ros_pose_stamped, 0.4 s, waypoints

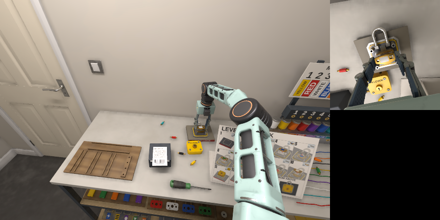R 709 1 83, 0 0 -100, 14 -99 0, 54. Base. Camera 5 146 773, 77 10 -63, 13 -99 0
pose: {position: {x: 0.7091, y: 0.0006, z: 0.0829}, orientation: {x: -0.997, y: -0.071, z: -0.001, w: 0.001}}
gripper: {position: 0.0544}
base: {forward: 0.0000, left: 0.0000, turn_left: 0.000}

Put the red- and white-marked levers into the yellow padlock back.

pose: {position: {x: 0.7093, y: 0.0001, z: 0.0671}, orientation: {x: -0.998, y: -0.068, z: -0.002, w: 0.002}}
gripper: {position: 0.0467}
base: {forward: 0.0000, left: 0.0001, turn_left: 0.000}
